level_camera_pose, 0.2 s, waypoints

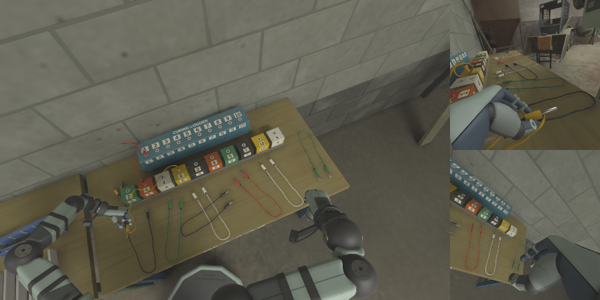R 190 680 162, 0 100 0, 4 0 100, 15, tips 13 20 104, 12 59 106, 5 36 62, -8 34 55. L -498 1047 182, 28 75 -60, -92 1 -40, 5, tips 12 -27 104, 14 -51 105, 6 -38 53, -8 -36 47. Base. Camera 1915, -6 89 46, 100 6 0
R548670290500600500504500600015t500500500i500500500m500500500r500500500 L376762295528575440408501460005t500500500i500500500m500500500r500500500 B500500500

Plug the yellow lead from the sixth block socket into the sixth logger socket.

R547670290500600500504500600015t499500501 L376749295528575439408501460000t501492498i501508498
